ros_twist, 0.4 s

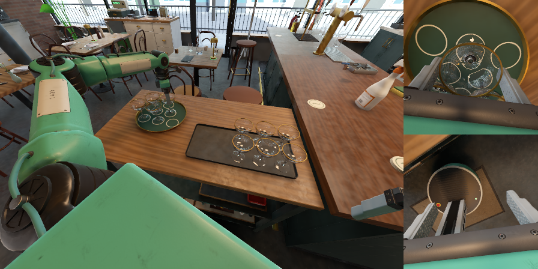R 349 -223 281, 0 -1 -100, 0 -100 1, 110. L 619 590 121, 0 0 -100, -64 -77 0, 89. Base. Camera 144 51 563, 56 36 -74, 53 -85 -1

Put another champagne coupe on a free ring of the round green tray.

right_twist: {linear: {x: 0.000, y: 0.000, z: 0.000}, angular: {x: 0.00, y: 0.00, z: 0.00}}
right_gripper: {position: 0.110}
left_twist: {linear: {x: -0.005, y: 0.004, z: -0.031}, angular: {x: 0.01, y: -0.02, z: 0.00}}
left_gripper: {position: 0.110}
cmd_vel: {linear: {x: 0.000, y: 0.000}, angular: {z: 0.000}}
